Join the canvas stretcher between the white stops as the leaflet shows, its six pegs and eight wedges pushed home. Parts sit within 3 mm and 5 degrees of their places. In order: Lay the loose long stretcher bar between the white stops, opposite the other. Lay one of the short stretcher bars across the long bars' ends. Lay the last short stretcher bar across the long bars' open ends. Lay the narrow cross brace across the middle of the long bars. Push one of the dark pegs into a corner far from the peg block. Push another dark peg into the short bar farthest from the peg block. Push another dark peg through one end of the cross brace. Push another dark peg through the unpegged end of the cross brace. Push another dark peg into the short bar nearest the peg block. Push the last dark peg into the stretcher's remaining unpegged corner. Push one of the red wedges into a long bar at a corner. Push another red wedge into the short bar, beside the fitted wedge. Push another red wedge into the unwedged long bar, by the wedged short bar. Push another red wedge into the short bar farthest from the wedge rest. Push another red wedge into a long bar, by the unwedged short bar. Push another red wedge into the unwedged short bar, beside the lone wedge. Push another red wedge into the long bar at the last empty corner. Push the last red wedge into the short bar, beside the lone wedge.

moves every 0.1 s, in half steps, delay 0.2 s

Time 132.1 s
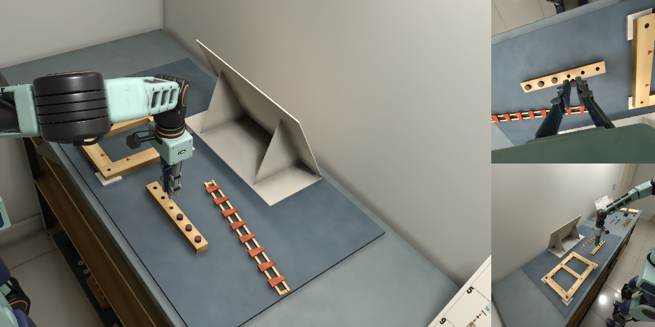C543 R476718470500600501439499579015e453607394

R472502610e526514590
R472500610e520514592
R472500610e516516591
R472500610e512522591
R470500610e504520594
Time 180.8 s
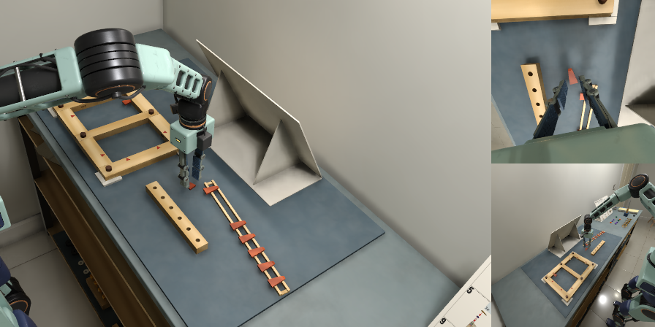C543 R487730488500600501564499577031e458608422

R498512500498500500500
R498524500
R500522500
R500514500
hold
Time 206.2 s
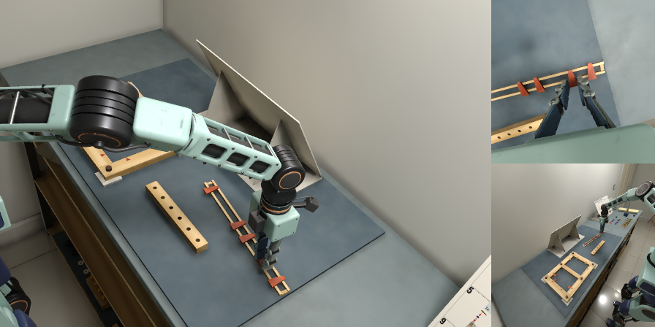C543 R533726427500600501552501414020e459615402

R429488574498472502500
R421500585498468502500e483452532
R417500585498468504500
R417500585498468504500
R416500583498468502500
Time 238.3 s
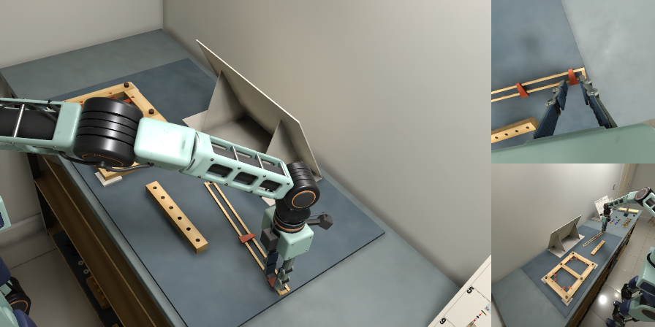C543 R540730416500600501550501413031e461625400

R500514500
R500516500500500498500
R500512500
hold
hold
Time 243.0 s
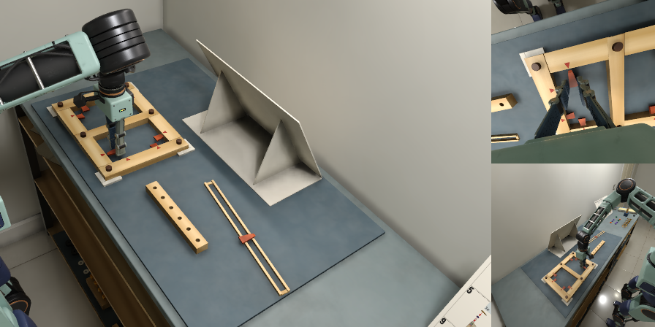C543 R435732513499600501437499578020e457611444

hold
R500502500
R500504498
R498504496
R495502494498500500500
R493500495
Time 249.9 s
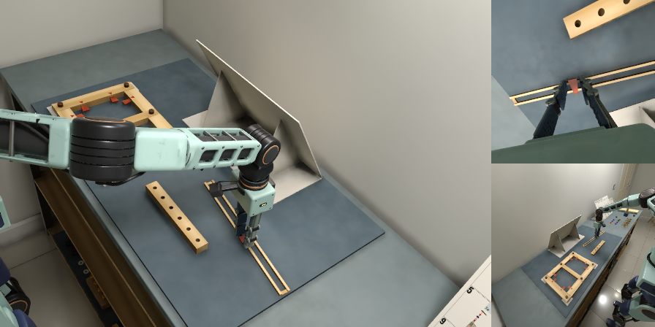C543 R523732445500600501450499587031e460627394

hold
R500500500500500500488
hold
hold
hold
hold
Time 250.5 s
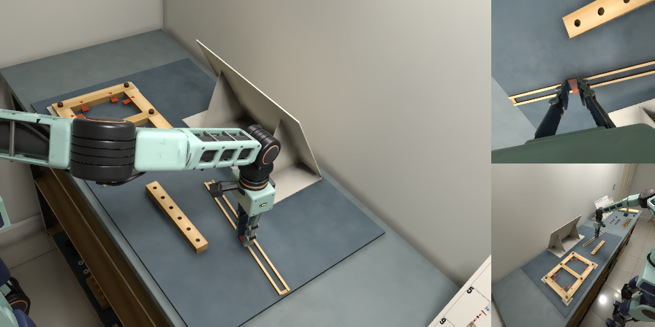C543 R523732445500600501450499587021e460627394

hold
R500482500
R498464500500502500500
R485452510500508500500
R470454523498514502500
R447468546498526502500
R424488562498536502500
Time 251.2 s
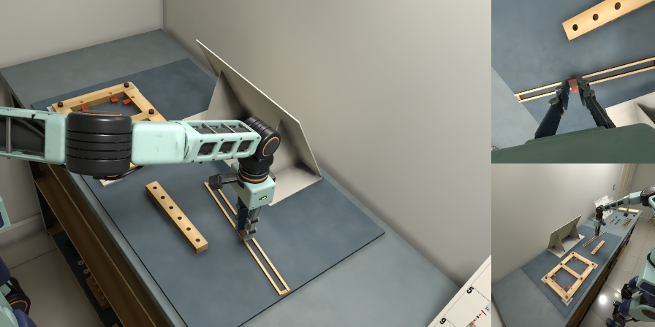C543 R522726445500600501452499588020e458623393

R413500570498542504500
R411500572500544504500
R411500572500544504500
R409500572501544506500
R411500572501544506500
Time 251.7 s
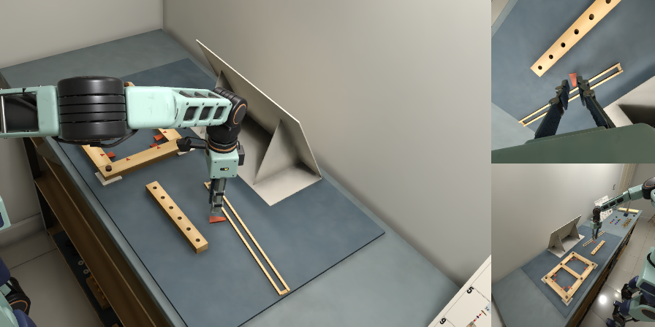C543 R499722464498600500488500599019e456609401

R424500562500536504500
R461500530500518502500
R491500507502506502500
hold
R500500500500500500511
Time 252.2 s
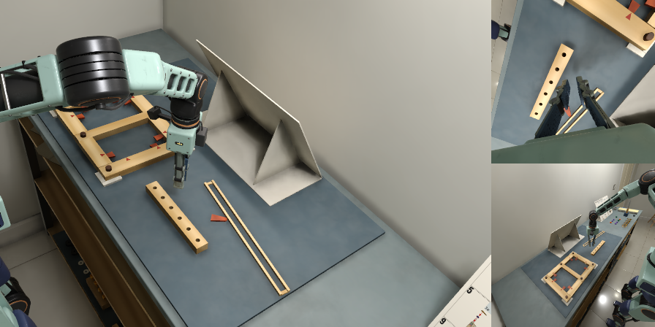C543 R481722478496600500517500599019e455604409

R509500493500502498500
R524500483500506498500
R547500467500512498500
R567500453500518496500
R575502446500520496500
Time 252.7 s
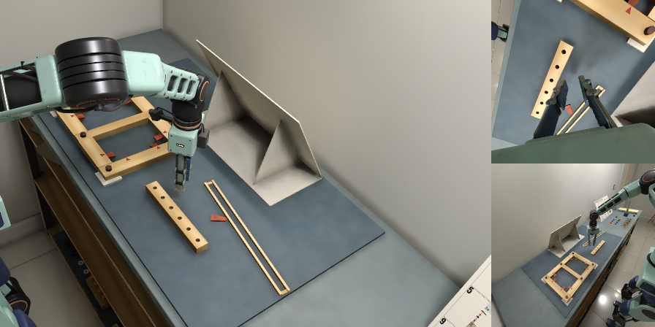C543 R485722475496600501521500598030e455605407

R569504450500518496500
R551512464500514496500
R530520481500508496500
R515518492
R504508498498502498500
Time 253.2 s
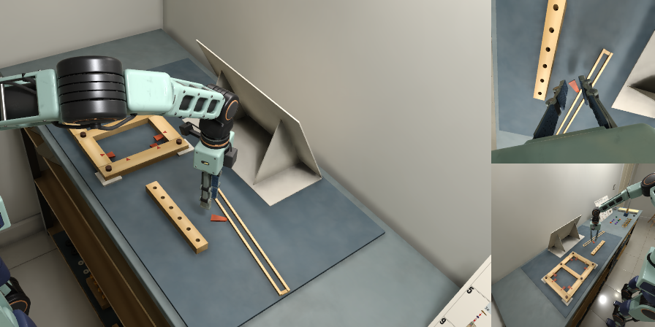C543 R502724463499600501536499593030e456609402

hold
hold
R500502500500494500500
R504508496500468500500
R505518489500444500500
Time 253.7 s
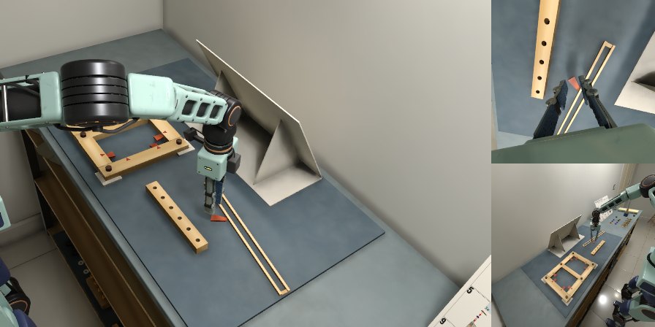C543 R503726463500600501537499593030e457610403

R503532492502458500500
R502542498
R500532500
R498518500
hold
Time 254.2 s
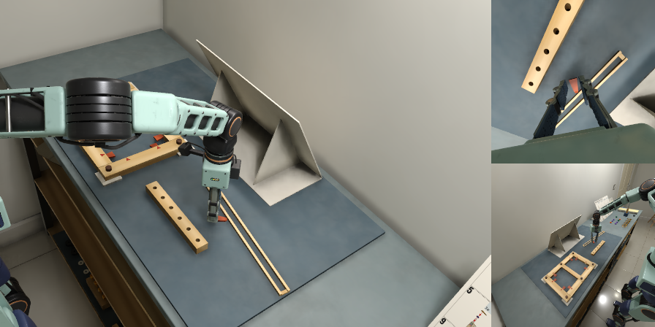C543 R504732461500600502509498600030e458616401

hold
hold
R500500500500500500489
hold
hold
hold
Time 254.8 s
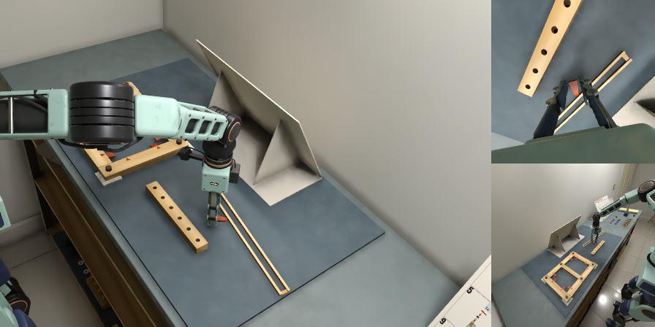C543 R504734461500600501509499600029e459617401

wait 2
R494500501
R486500500
R484500498
R483500496
hold
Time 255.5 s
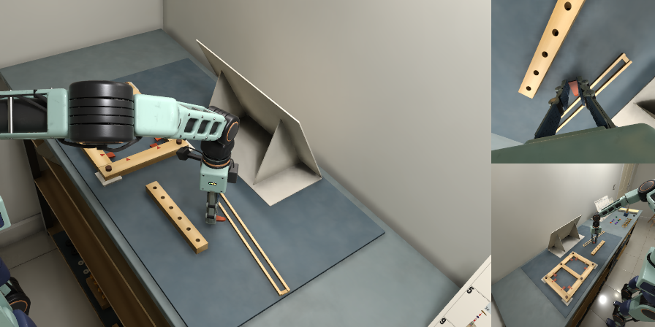C543 R502734461500600501509499600021e459616401

hold
hold
R498500500500500500509
hold
R500500500
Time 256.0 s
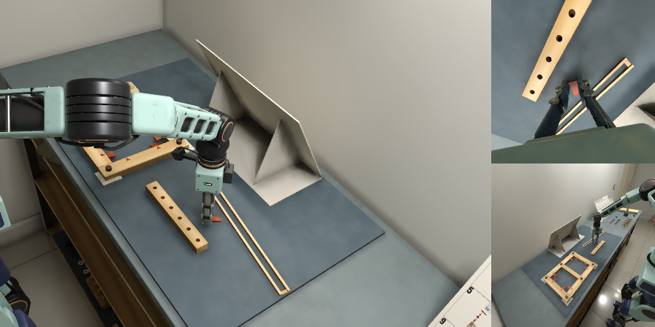C543 R500734461500600501509499600020e458615400

hold
hold
hold
R500486500
R500472500
R500462500
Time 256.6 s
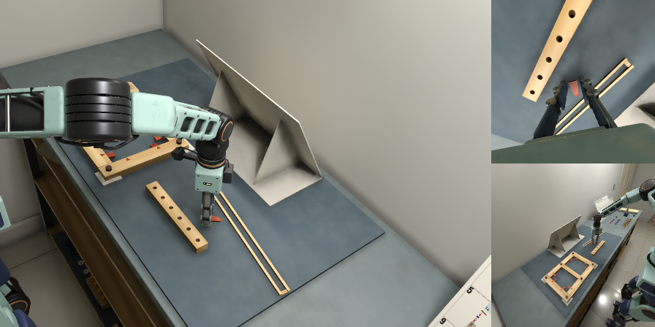C543 R500734461500600501509499600030e458615400

R500462500
R500476500
hold
hold
R506520499
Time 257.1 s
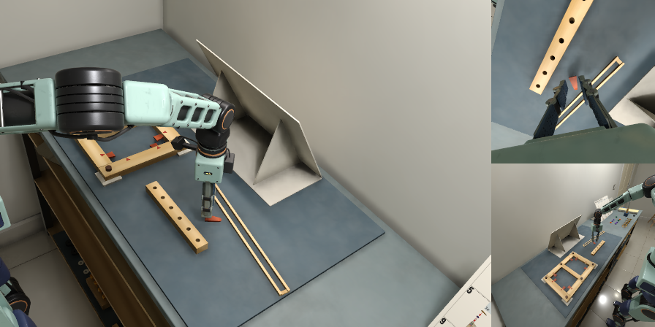C543 R500726461501600501509499600030e456610399

R510536499
R508536499
R502526500
R500516500
R500512500
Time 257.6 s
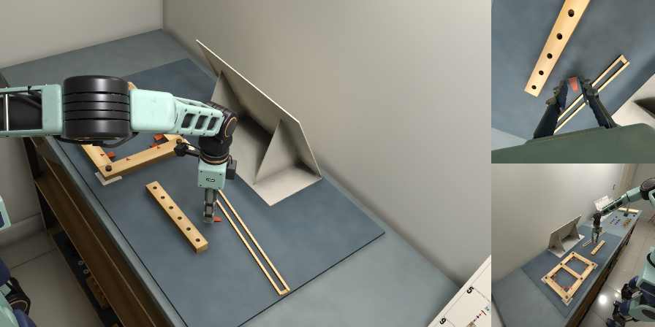C543 R502732461500600501509499600030e458614400

hold
R500502500
hold
hold
R500502500498500500489
hold
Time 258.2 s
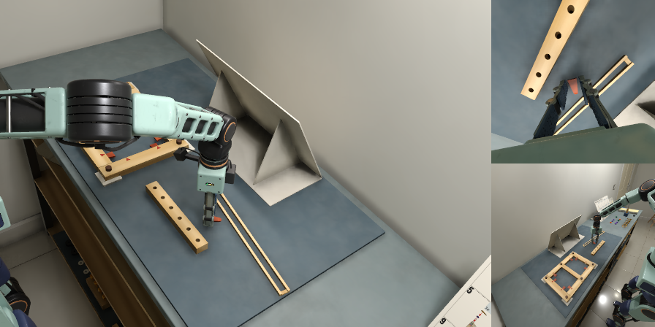C543 R502734461500600501509499600030e458616400

hold
hold
hold
hold
R500482500
R498464500
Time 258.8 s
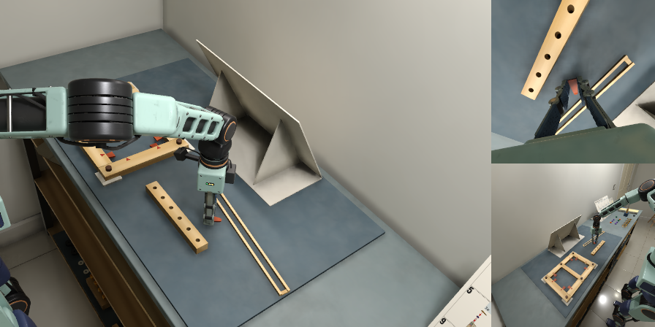C543 R502735461500600500509500600020e458616401

R491448507500504500500
R480442518500508502500
R454460537500516504500
R432482558500526504500
R419496569500530504500
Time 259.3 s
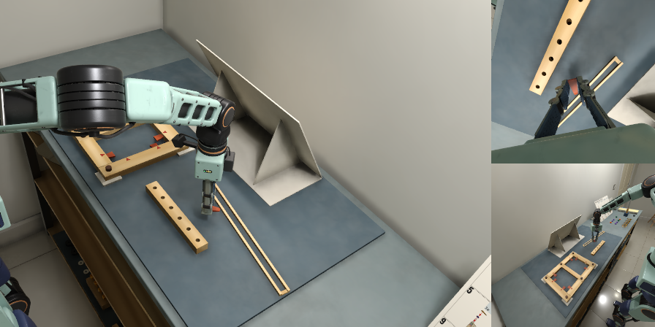C543 R499724462500600500512500599020e456609400

R411500574501532506500
R409500574503534506500
R409500574503534506500
R409500574503534506500
R408500576505534506500
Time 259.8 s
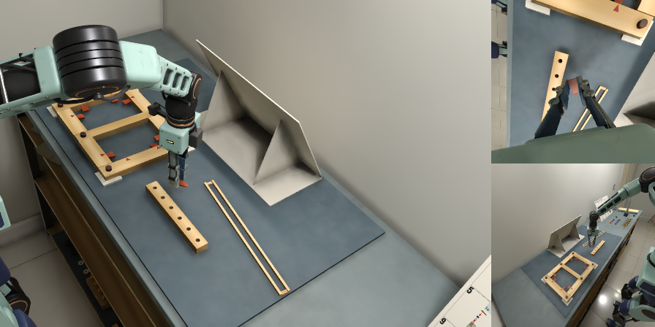C543 R474722482496600502542500591020e454599415

R409500574505532506500
R409500572505532506500
R415500569502532504500
R422502565502530504500
R439520549504522504500
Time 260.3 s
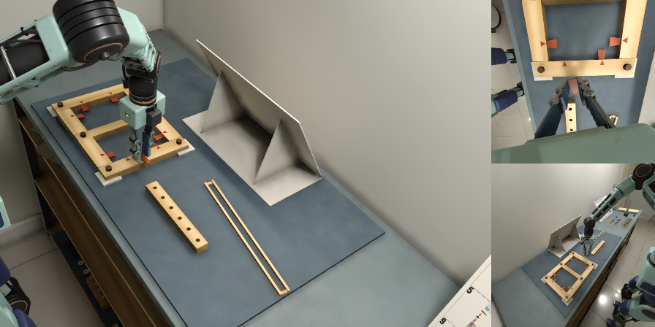C543 R451722501493600506566500575020e451595429

R461538530504514502500
R481540514
R494532505500502502500
R500518500
hold
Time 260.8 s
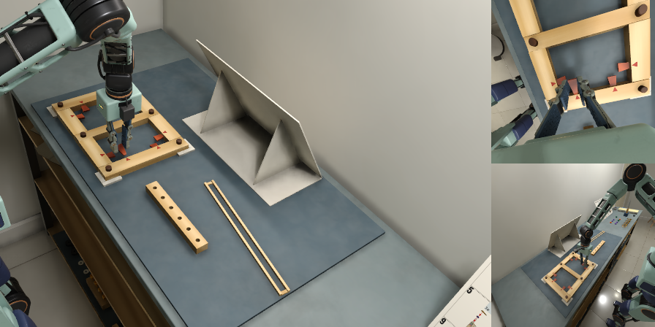C543 R437730512492599509579500562020e449597445

hold
hold
R504502498
R504504498
R504504498
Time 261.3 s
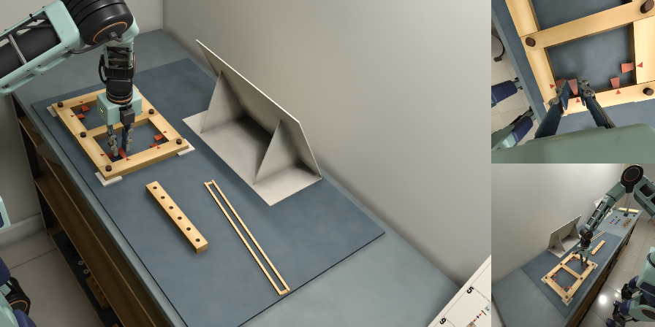C543 R437731512492599509579501561020e450598445

R504502496
R505502493
R505500493
hold
hold
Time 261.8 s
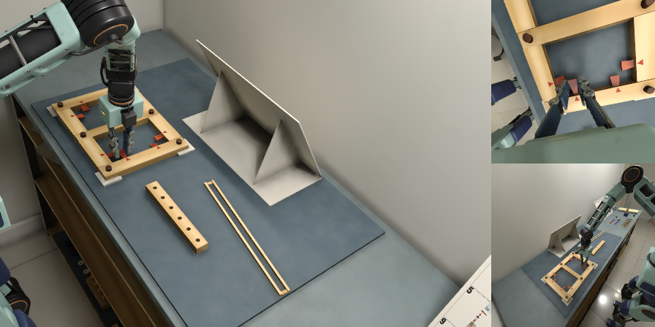C543 R438732511492599509579501562020e450598444

hold
R502502498500500498500
R503502494498500498500
R505502493498500498500
R505502493498500498500
R505502493498500496500
